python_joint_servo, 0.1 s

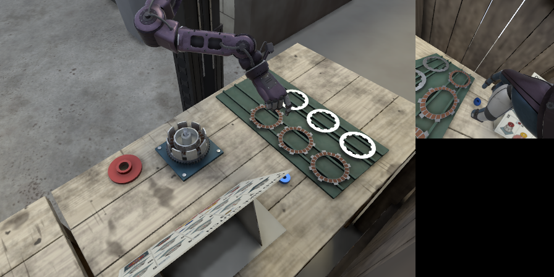R joints 19 67 -30 106 36 -52 57, 509 -350 194, 17 10 -98, 95 -29 14, 30, tips 13 9 105, 18 70 105, 5 34 54, -8 32 50, -18 32 46. Torso joints 863. Base. Camera 747 -906 792, -43 46 -78, 77 63 -5
arm.servo_j([0.336, 1.165, -0.518, 1.851, 0.628, -0.908, 0.993])
arm.gripper.move(0.030)
arm.move_thumb(0.013, 0.009, 0.105)
arm.move_index(0.018, 0.070, 0.105)
arm.move_middle(0.005, 0.034, 0.054)
arm.move_ring(-0.008, 0.032, 0.050)
arm.move_little(-0.018, 0.032, 0.046)
torso.move(0.863)
base.move(0.000, 0.000, 0.000)

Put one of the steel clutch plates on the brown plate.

arm.servo_j([0.346, 1.151, -0.502, 1.913, 0.715, -1.057, 0.978])
arm.gripper.move(0.031)
arm.move_ring(-0.008, 0.032, 0.049)
arm.move_little(-0.017, 0.032, 0.046)
base.move(0.000, 0.000, 0.001)
